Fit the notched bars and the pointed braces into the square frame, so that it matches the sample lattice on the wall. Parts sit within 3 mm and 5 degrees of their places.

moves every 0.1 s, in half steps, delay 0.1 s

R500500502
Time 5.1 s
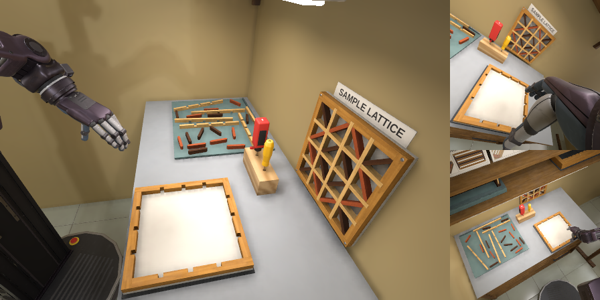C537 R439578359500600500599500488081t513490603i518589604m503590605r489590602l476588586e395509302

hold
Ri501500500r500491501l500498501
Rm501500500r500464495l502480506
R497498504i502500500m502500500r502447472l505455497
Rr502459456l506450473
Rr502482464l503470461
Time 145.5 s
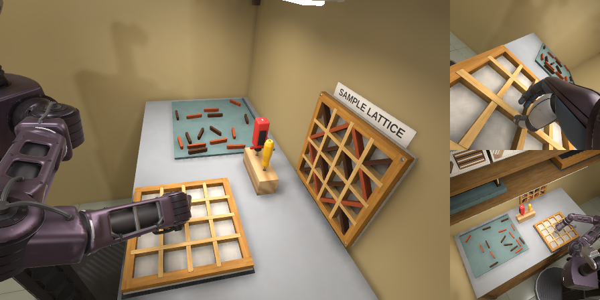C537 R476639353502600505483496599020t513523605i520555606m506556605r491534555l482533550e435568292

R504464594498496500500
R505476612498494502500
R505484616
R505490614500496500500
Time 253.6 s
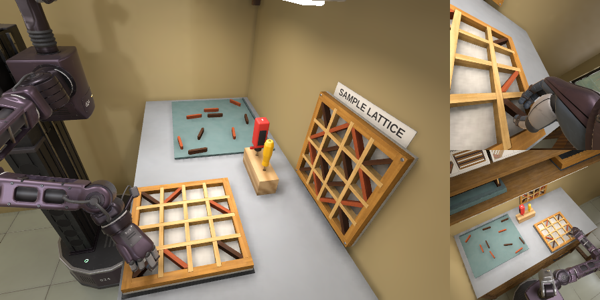C537 R463640322501600496583497445020t513523604i520555605m505555605r492534555l482534549e377581332

R543464594500460500500
R548476607500454500500
R545486610500454502500
R542492615502454501500
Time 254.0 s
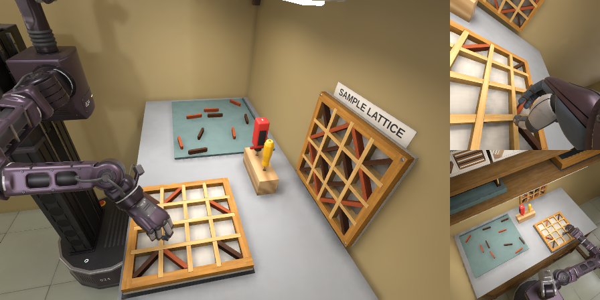C537 R470633337502600496594497466020t513523604i520555605m505555605r492534555l482533550e381580332

R537496614502454500500
R536498617502454500500
R533498613502456500500
R530498616500456500500
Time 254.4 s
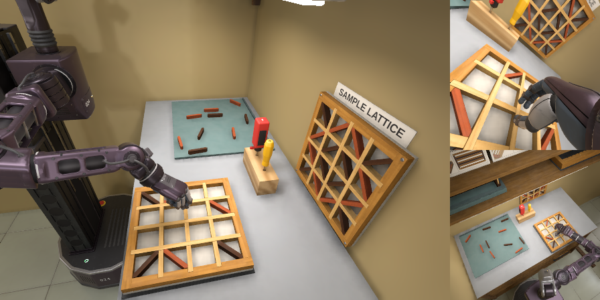C537 R478632360503600497600497497020t513523604i520555605m505555605r492534555l482533550e393577334

R526500617500456500500
R524498618500458502500
R522498618502458501500
R518498619502456500500
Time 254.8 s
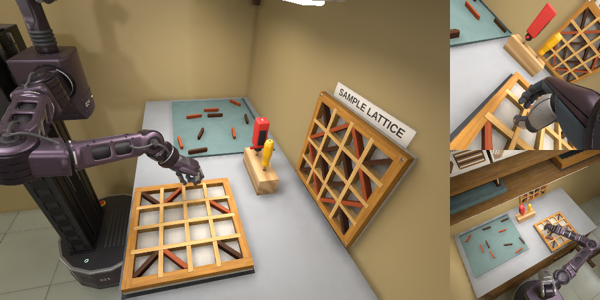C537 R483632383503600498596498526020t513523604i520555605m505555605r492534555l482533550e407574338

R514500620502456500500
R512500619500456500500
R510498619500458502500e573474558
R505500618500458502500e572470562
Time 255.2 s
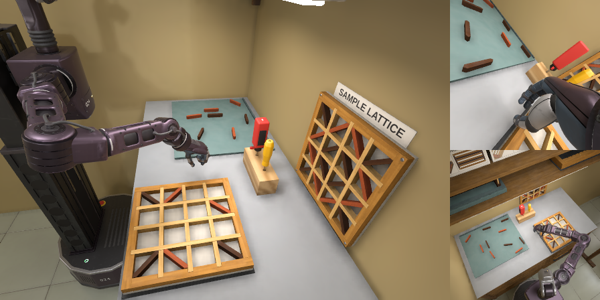C537 R487632406503600499584498554020t513523604i520555605m505555605r492534555l482533550e421573346

R503496619500458500500
R500498620500458500500
R495500619502458500500
R493500617502458500500
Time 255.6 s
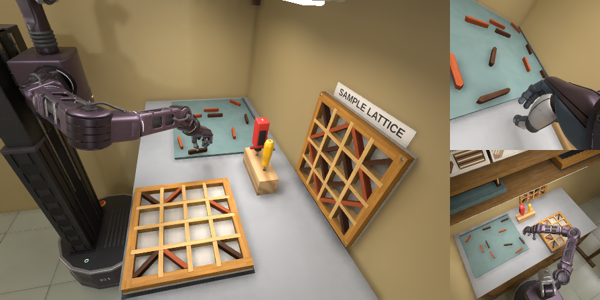C537 R488631430502600500565499576020t513523604i520555605m505555605r492534555l482533550e435569360

R489500620500458500500
R489498618500458500500e546504585
R485498619500458500500
R481498618502458500500
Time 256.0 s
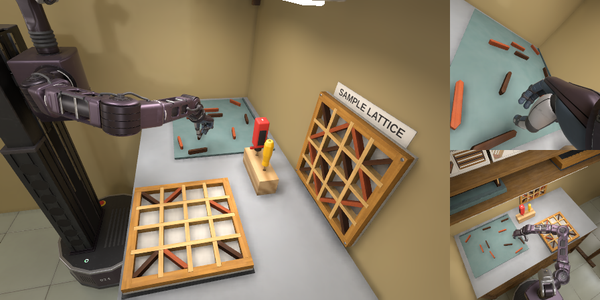C537 R486632453501600500541499591020t513523604i520555605m505555605r492534555l482533550e446570376

R476500617500458500500
R476498617500458500500
R474500616500458500500e519520607
R468502616500456500500
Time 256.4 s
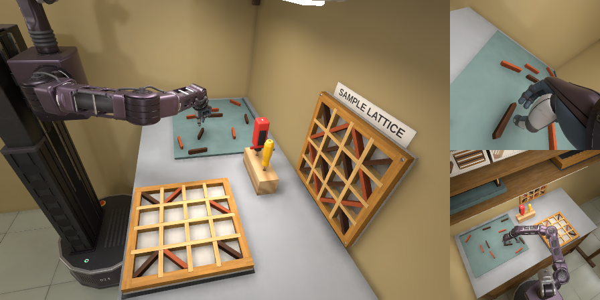C537 R483632476500600500513500599020t513523604i520555605m505555605r492534555l482533550e452575395

R465502614500456500500
R464504610500458500500
R466508600502462500500
R470512584501468498500e479516602
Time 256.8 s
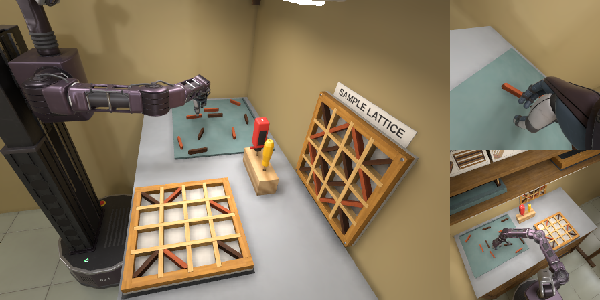C537 R477632499499600500483500599020t513523604i520555605m505555605r492534555l482533550e453580418

R475512562500476498500e478510582
R483512539500486498500
R489514521500492500500
hold
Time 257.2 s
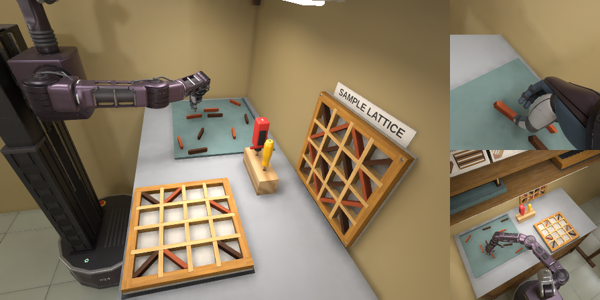C537 R471635512500600500466500594020t513523604i520555605m505555605r492534555l482533550e448583435

hold
hold
hold
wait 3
R498510499
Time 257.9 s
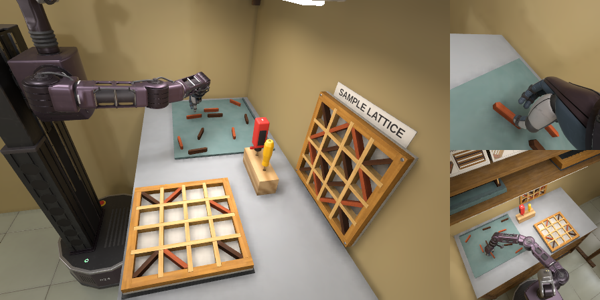C537 R471636513500600500464500593020t513523604i520555605m505555605r492534555l482533550e448584437

R497524497
R497534497500500498500
R497536497
R496530499
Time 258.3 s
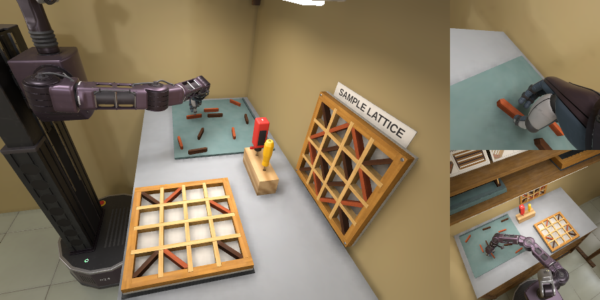C537 R471641512500600500464500593020t513523604i520555605m505555605r492534555l482533550e447586436

R496526499
R498520500
R499514502
R499506502
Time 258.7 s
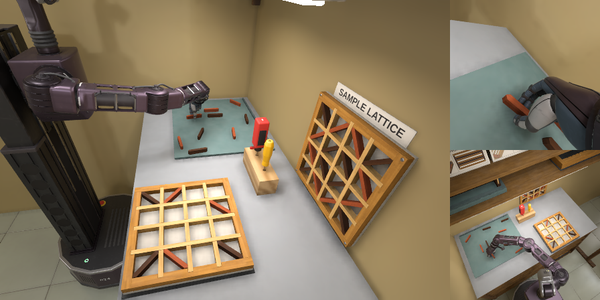C537 R471646512500600500464500593020t513523604i520555605m505555605r492534555l482533550e447590437

hold
hold
Rt500504501i500495500m500495500
hold
Rt500504500i500494500m500495500
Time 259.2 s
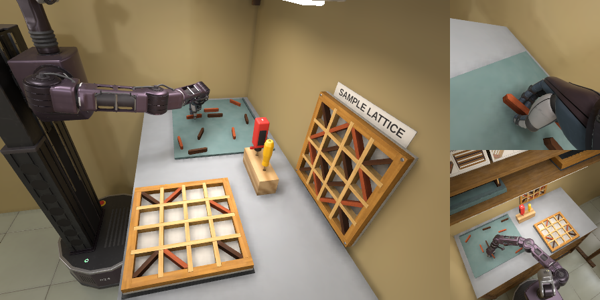C537 R471646512500600500464500593016t513524605i520553606m505553606r492534555l482533550e446590437

Rt499506500i500494500m500494500
Rt499506500i500494500m500494500
Rt500502499i499498499m500499499
Rt501507497i499497498m499497498r500500499l500500499
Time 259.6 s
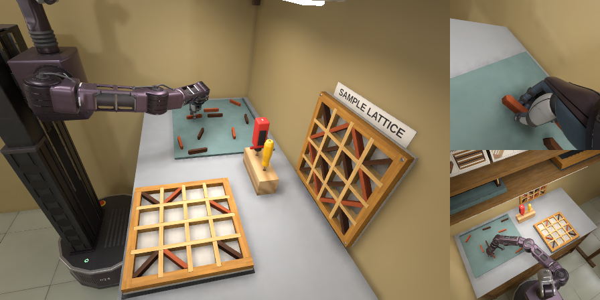C537 R471646512500600500464500593009t513527606i521548606m506548607r492534555l482533550e446590437

Rt501510496i499496498m499497497r500500497l501500498
Rm500496498
Rt501509498r500500498l501500498
Rr500500498l501500498
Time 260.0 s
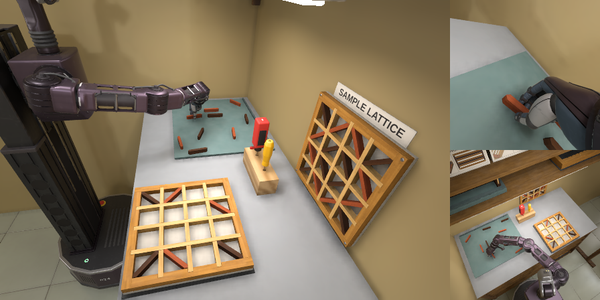C537 R471646512500600500464500593008t513528604i521548606m505549605r492534553l482533548e446590437

Rr500500498l500500498
R498496500
R498486500m499495498r500500498l500501498
R500470498
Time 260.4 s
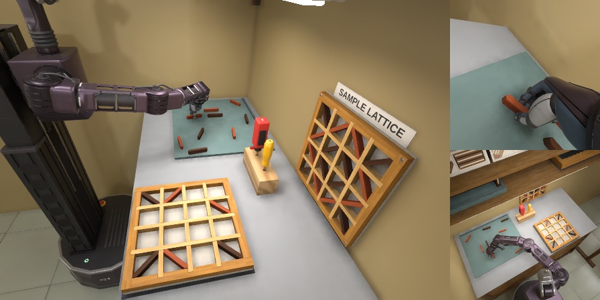C537 R471646512500600500464500593008t513528605i521548606m506549605r492534551l482533546e446590437

R504452491500504500500
R513442476500510502500r500501499l500501499
R532444446502522501500e525462428
R546454420502534501500e527462402
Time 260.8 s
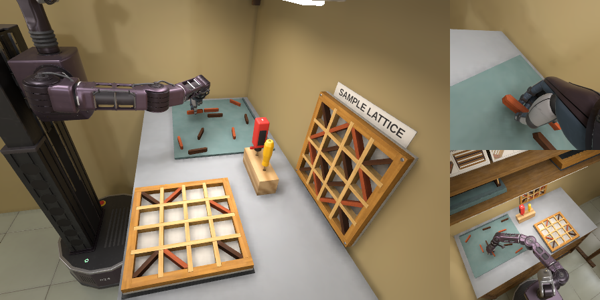C537 R473637509500600500469500595008t513528605i521548606m505548605r492534549l482534544e449586433

R553468400504542501500e522466383
R549480395505542503500i499495498r499501499e512476384
R547486391505544503500e504478386
R540492391502544501500
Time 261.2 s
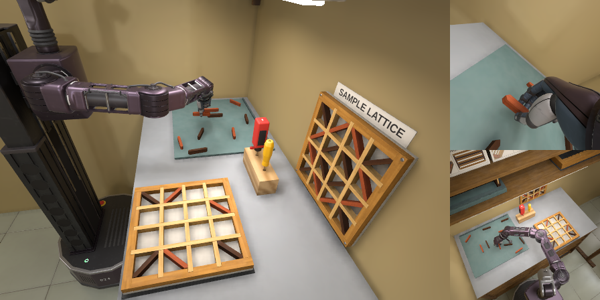C537 R483631490500600503496497600008t513528605i521548605m505548605r491535548l482534544e453579412

R535492388504544501500
R531494387504544501500
R526496384504546501500
R520498383504546499500
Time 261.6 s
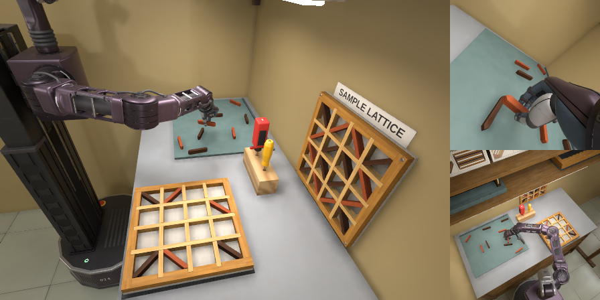C537 R491629467500600507527493596008t513528605i521548605m505548605r491536548l482534544e451576390

R512500384504546499500e460472407
R508500385504546499500e455468414
R501498384504548499500e447480412
R497500383504548499500e441498414
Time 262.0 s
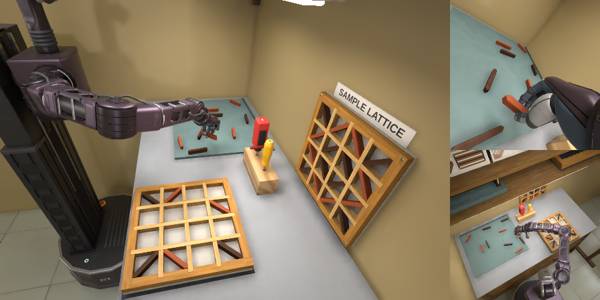C537 R494630444504599509556490582008t513528605i521548605m505548605r491536548l482534544e443571371

R491498383504550499500e436504417
R483500385502550500500e428504421
R477498384501550498500
R471500386503550497500
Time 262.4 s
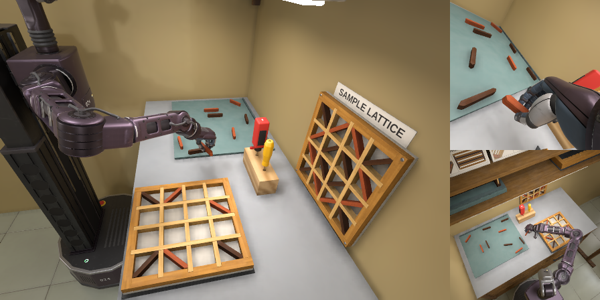C537 R492630420508599510580488559008t513528605i521548605m505548605r491536548l482534544e430571354

R467498387503552495500
R459500389501554496500
R453498390501554496500
R448500394501554496500
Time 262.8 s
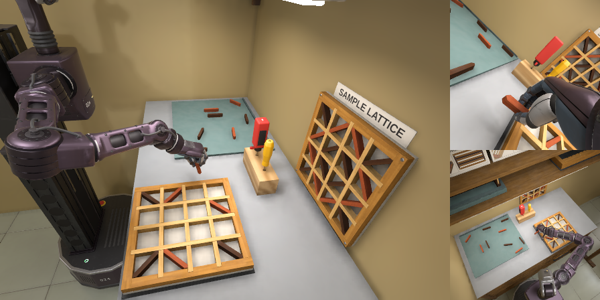C537 R485630397515599508595484527008t513528605i521548605m505548605r491536548l482534544e413575342

R441500399501554496500
R436502403501556496500
R431504406501556496500
R428506411501556496500
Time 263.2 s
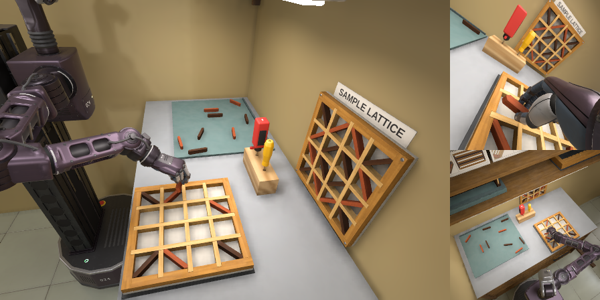C537 R474630377520598503597480489008t513528605i521548605m505548605r491536548l482534544e394577334

R423512418499556496500
R424518429497554497500e429510495
R434526445498544499500
R451532461500532498500
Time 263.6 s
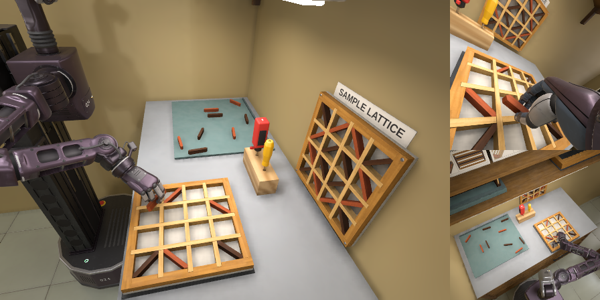C537 R459632360524597494586477455008t513528605i521548605m505548605r491536548l482534544e378578332

R472532478498518500500
R490526492498508500500
R499516502
hold
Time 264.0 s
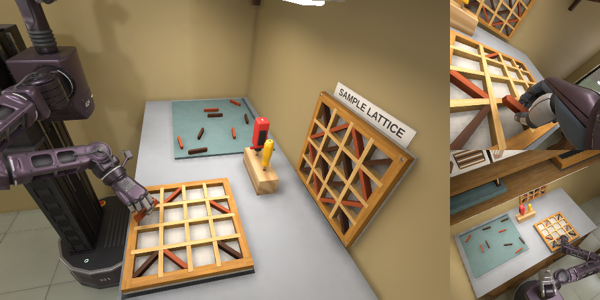C537 R454637356523597491580476446008t513528605i521548605m505548605r491536548l482534544e374579332

Rt502510497m500497499
R500500502
hold
R502502501500502502500
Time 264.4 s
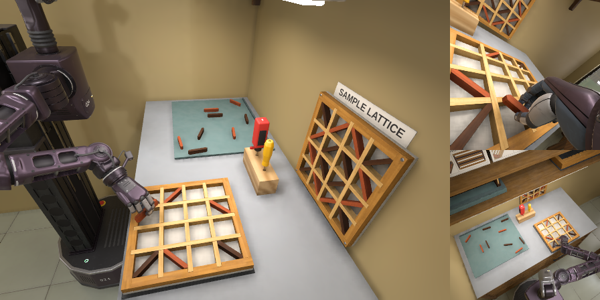C537 R454638356523597491580476446008t513528605i521548605m505549606r491536548l482534544e375579332

R505504503
R507506502500502502500
R504508501500502502500
R502510501
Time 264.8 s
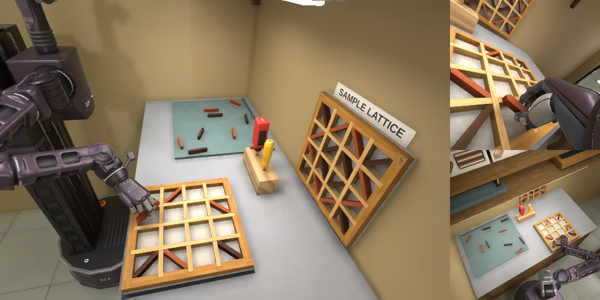C537 R455639356522597491580477445008t513528605i521548605m505549606r491536548l482534544e376579332

R500510502502500500500
R500510502
R498506499500500500500
R497502497498500500500
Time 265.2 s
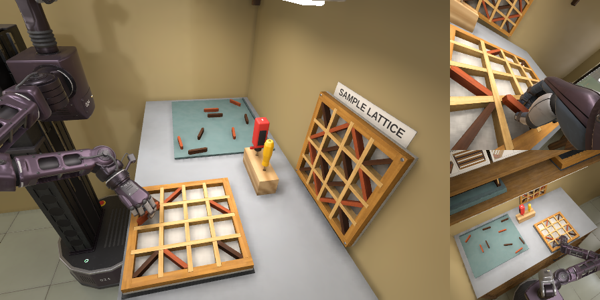C537 R455641356522597492580478444008t513528605i521548605m505549606r491536548l482534544e377579332

R498502499493500504500
R500504502489500507500
R501504506492500508500
R501504504498500509500
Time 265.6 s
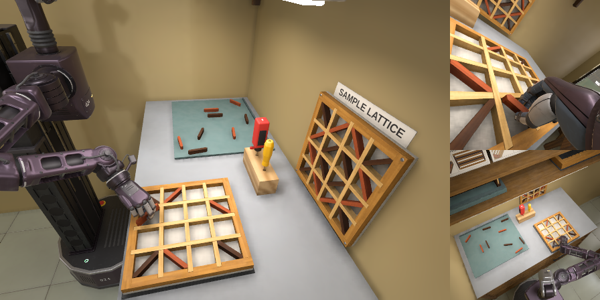C537 R454642356519597488581477445008t513528605i521548605m505549606r491536548l482534544e379579332

R502502501506500515500e508490498
R504502499511500520500
R506502499517500525500
R506502499517500525500
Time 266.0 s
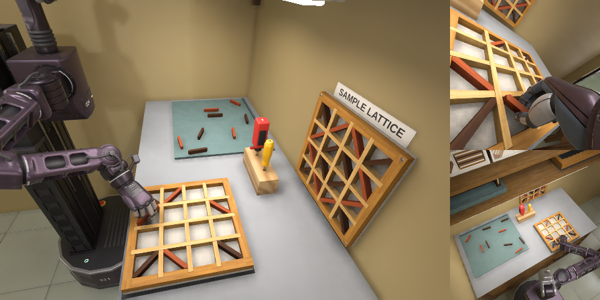C537 R455643356508599492582489445008t513528605i521548605m505549606r491536548l482534544e381578332

R504504501513500517500
R502508501506500509500
R502510501
R500512502
